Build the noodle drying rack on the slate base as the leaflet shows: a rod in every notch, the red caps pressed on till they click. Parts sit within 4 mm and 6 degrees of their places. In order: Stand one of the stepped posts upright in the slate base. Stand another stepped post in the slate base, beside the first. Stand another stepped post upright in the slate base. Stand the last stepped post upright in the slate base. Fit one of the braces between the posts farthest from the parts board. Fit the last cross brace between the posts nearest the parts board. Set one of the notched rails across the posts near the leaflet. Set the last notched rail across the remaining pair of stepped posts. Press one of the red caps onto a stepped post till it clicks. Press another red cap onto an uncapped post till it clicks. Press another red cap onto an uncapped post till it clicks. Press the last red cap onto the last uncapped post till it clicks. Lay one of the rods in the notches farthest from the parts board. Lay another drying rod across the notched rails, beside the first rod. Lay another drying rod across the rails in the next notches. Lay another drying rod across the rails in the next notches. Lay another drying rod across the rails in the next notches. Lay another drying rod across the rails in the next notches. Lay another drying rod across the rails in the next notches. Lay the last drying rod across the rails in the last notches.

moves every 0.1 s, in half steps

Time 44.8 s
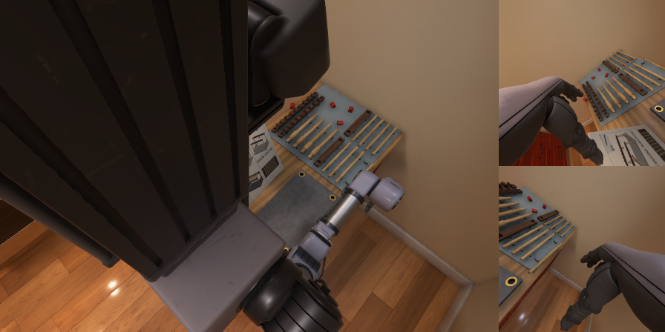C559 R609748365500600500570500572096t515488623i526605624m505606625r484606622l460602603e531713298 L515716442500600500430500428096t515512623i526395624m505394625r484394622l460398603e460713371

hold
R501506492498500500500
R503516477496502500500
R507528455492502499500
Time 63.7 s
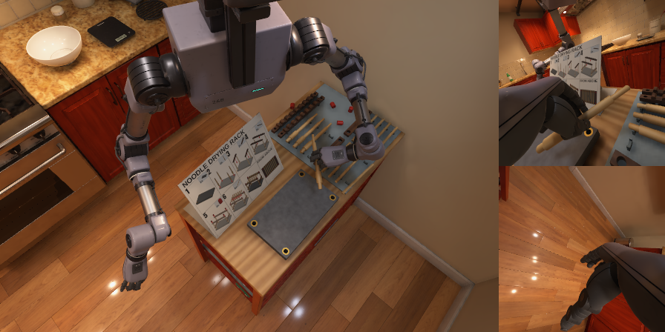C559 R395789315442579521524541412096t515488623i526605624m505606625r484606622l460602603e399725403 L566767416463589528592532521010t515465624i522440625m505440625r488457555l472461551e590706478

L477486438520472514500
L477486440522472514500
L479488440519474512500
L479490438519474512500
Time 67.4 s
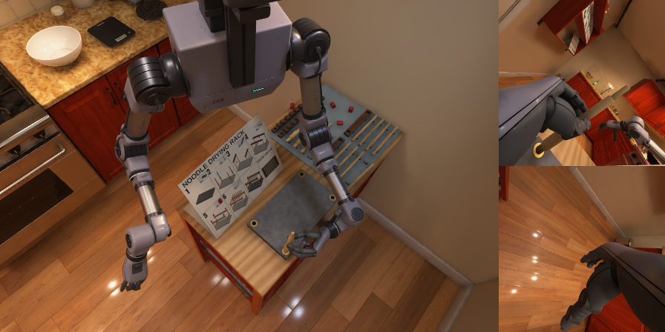C559 R395789315443579521524541412096t515488623i526605624m505606625r484606622l460602603e399725403 L534763331400500509509500600010t515465624i522440625m505440625r488457555l472460551e557729417

hold
hold
L500512500
L500524500
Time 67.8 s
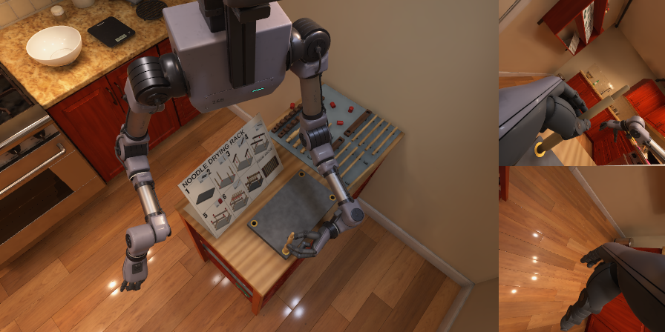C559 R395789315443579521524541412096t515488623i526605624m505606625r484606622l460602603e399725403 L534764331400500509509500600010t515465624i522440625m505440625r488457555l472460551e557728416

L498522500
L498516500
L500510500
Lt503475490i499515494
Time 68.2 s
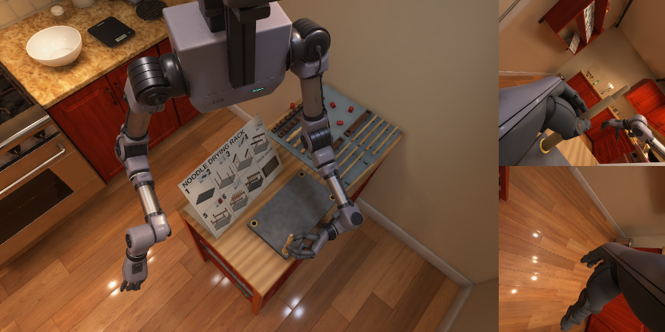C559 R395789315443579521524541412096t515488623i526605624m505606625r484606622l460602603e399725403 L534768330400499509509501600010t516465624i522440625m505440625r488457555l472460551e558727413

hold
hold
L500504502502500500500t501487496i499508498m500507497
Lt500499500i500499500m500499500
Lt500500499
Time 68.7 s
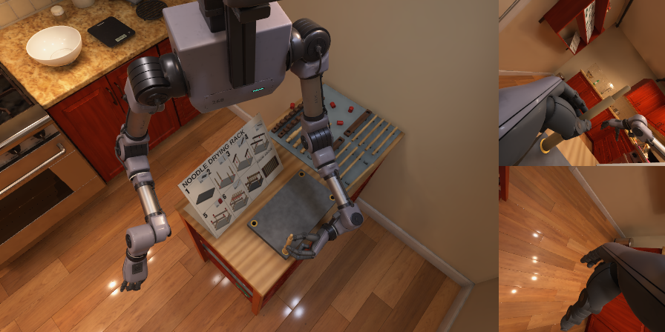C559 R395789315443579521524541412096t515488623i526605624m505606625r484606622l460602603e399725403 L534768330400499510510500600013t516466624i522439625m505439625r488457555l472460551e558727413

Lt500500499i500499500m500499500
Li500499500m500499500
Lt500501500i500499500
Lt500505500i500495500m500495500r500500501
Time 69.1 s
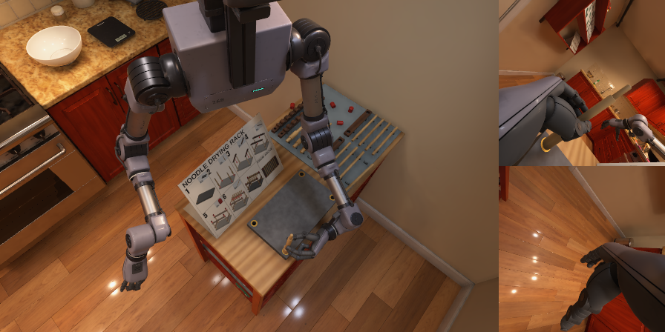C559 R395789315443579521524541412096t515488623i526605624m505606625r484606622l460602603e399725403 L534768331400499509509500600015t516467624i522437625m505438625r488457555l472460551e558727413

Lt499507501i501495500m500495500r500502505l500501504
Lm500496500r500503506l501502505
Lt499503500i500499500r500502508l501502506
L510498499l500501504
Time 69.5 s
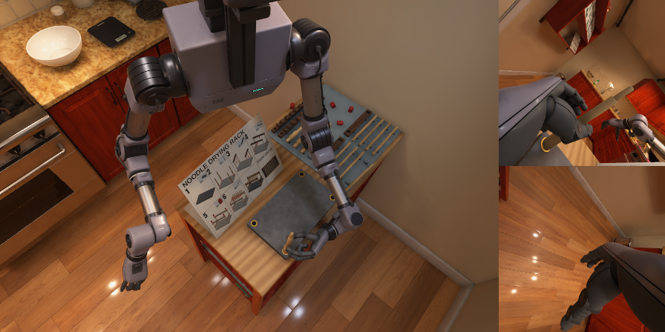C559 R395789315443579521524541412096t515488623i526605624m505606625r484606622l460602603e399725403 L534768331400499509509500600026t515474624i522433625m505433625r489460563l473462556e558727413

L526500497r500500504l500501503
L532500498498500496500r500500502l500500502
L526498501495502493500
L526498515492504485500r500500501l500500501
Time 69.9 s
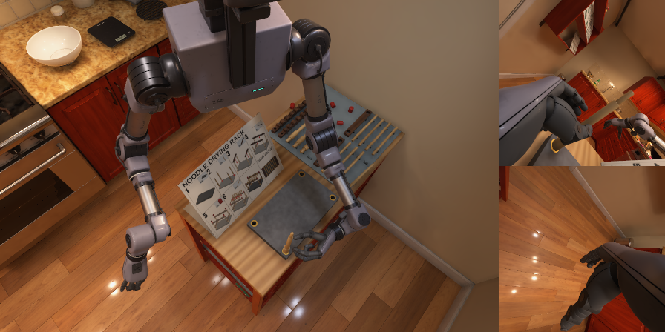C559 R395789315443579521524541412096t515488623i526605624m505606625r484606622l460602603e399725403 L540768331401504510510502599026t515474624i522433625m505433625r489460566l473462559e562726411

L532500535487504475500
L536500554485508472500
L538500568485512472500
L537500574485514472500
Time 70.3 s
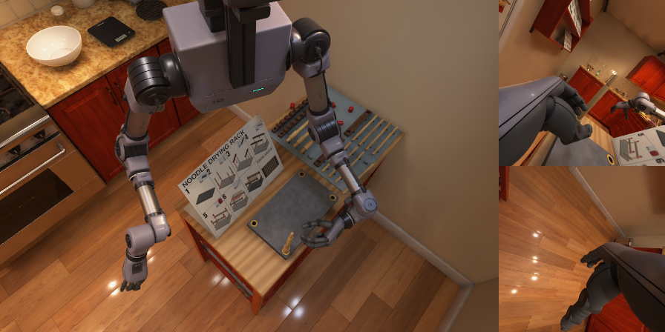C559 R395789315443579521524541412096t515488623i526605624m505606625r484606622l460602603e399725403 L549769343405527515518510598026t515474624i522433625m505433625r489460566l473462559e566728423

L536500582485518474500
L534502587483522476500
L534502587483526478500
L530502587484528480500
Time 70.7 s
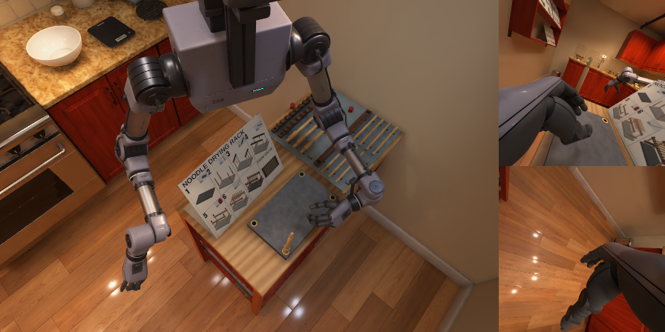C559 R395789315443579521524541412096t515488623i526605624m505606625r484606622l460602603e399725403 L556770361414545524535517592026t515474624i522433625m505433625r489460566l473462559e572727438

L526504584484528482500
L524504582484528484500
L523502580484528486500
L521504576484530486500
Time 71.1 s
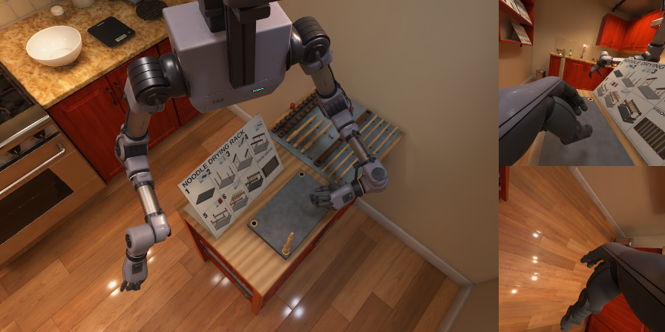C559 R395789315443579521524541412096t515488623i526605624m505606625r484606622l460602603e399725403 L562771379427560534556522580026t515474624i522433625m505433625r489460566l473462559e577724449

L517504575483530488500
L514504573483530490500
L514504571483530488500
L514504569481530488500
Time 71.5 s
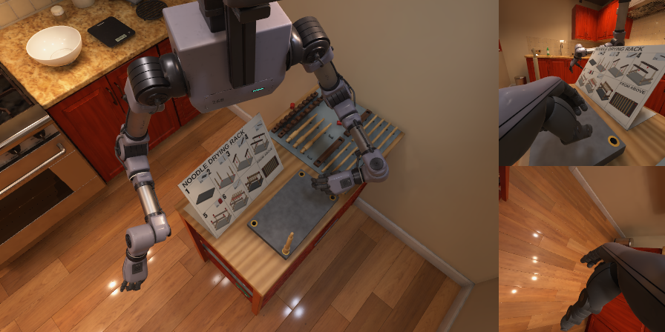C559 R395789315443579521524541412096t515488623i526605624m505606625r484606622l460602603e399725403 L566773398445573540576526559026t515474624i522433625m505433625r489460566l473462559e581721458

L512504567481528490500
L512504565481530490500
L510504565481530490500
L509504563481528490500
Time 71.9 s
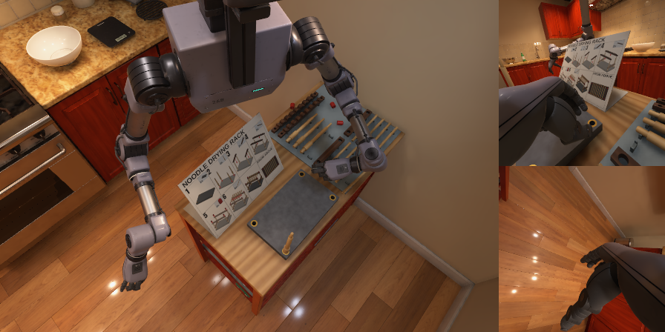C559 R395789315443579521524541412096t515488623i526605624m505606625r484606622l460602603e399725403 L569774411458582539588527540026t515474624i522433625m505433625r489460566l473462559e584716468

L509504563481530490500
L509504563479530490500
L507504562481530492500
L507504562481530492500
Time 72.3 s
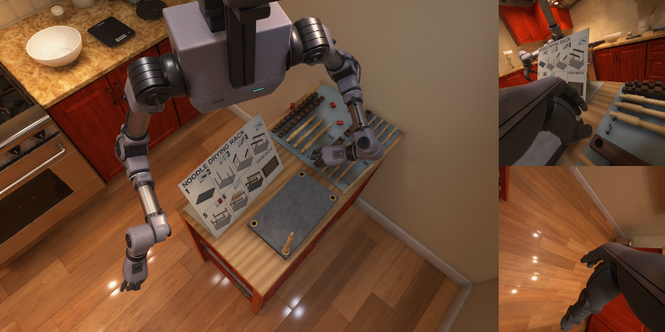C559 R395789315443579521524541412096t515488623i526605624m505606625r484606622l460602603e399725403 L572775426474591533596524511026t515474624i522433625m505433625r489460566l473462559e587708479

L507506560481530492500
L509506561481532494500
L509506559483532494500
L509508559483532494500
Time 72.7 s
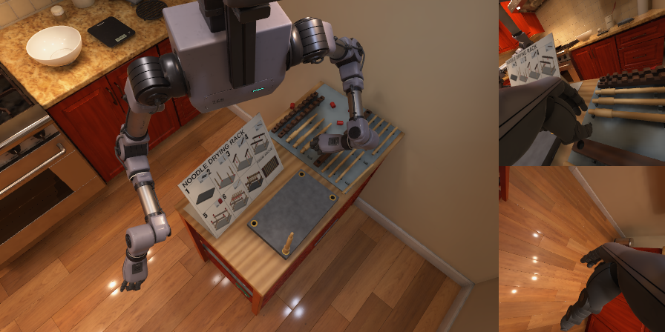C559 R395789315443579521524541412096t515488623i526605624m505606625r484606622l460602603e399725403 L574777437484595526597519488026t515474624i522433625m505433625r489460566l473462559e590699488

L507508560483532496500
L509506557486534500500
L508508555488534499500
L508508553488534501500
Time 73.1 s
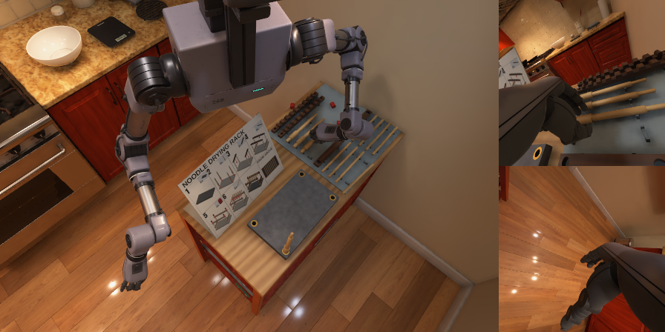C559 R395789315443579521524541412096t515488623i526605624m505606625r484606622l460602603e399725403 L576779451492598516590514458026t515474624i522433625m505433625r489460566l473462559e591690494

L508508555488534503500
L510510549491534505500
L507510543491532505500
L504510534493526505500
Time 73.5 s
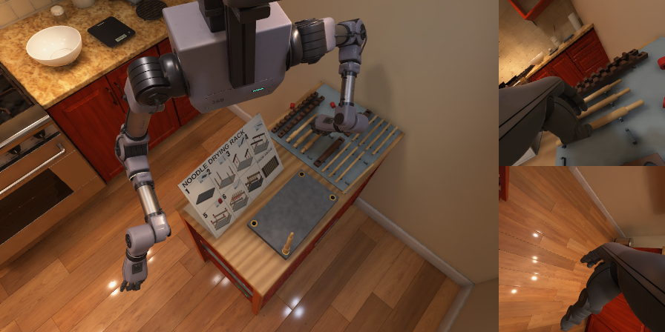C559 R395789315443579521524541412096t515488623i526605624m505606625r484606622l460602603e399725403 L578781462491599510576513436026t515474624i522433625m505433625r489460566l473462559e590685498

L505508524496518504500
L503514512498510502500
L502522504
L500520500
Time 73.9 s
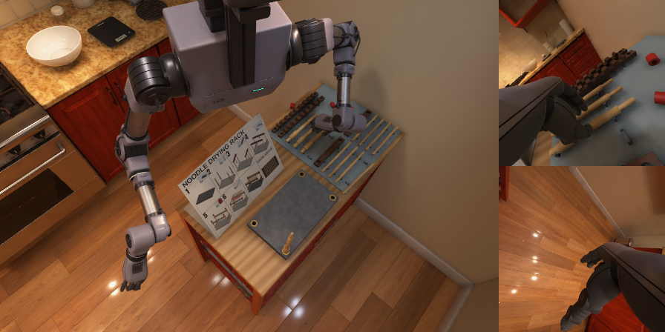C559 R395789315443579521524541412096t515488623i526605624m505606625r484606622l460602603e399725403 L579785464490599509571514431026t515474624i522433625m505433625r489460566l473462559e585689500

L498510500502500500500
hold
hold
L502508500t500499500i500502500m500502500
